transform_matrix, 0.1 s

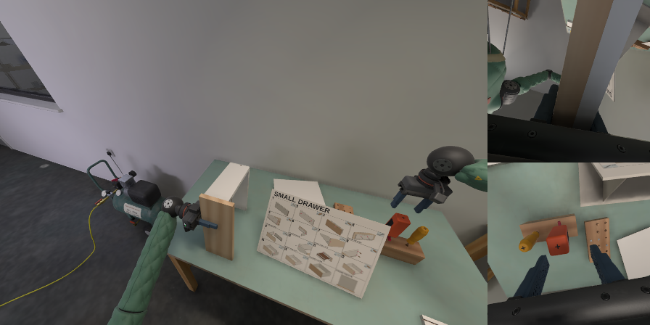R 529 -595 288, 0 1 -100, 30 95 1, 64. L 525 99 204, -35 -94 0, 93 -35 -12, 33. Base. Camera 144 -6 801, 78 0 -62, 0 -100 0
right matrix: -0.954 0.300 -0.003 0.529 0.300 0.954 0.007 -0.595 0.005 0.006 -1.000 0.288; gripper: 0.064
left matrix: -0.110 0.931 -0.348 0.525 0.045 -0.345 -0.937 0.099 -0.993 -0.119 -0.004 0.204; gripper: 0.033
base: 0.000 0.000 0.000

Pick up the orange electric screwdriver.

right matrix: -0.940 0.341 -0.004 0.525 0.341 0.940 0.000 -0.615 0.004 -0.001 -1.000 0.267
left matrix: -0.111 0.931 -0.349 0.525 0.045 -0.346 -0.937 0.099 -0.993 -0.120 -0.004 0.204; gripper: 0.000
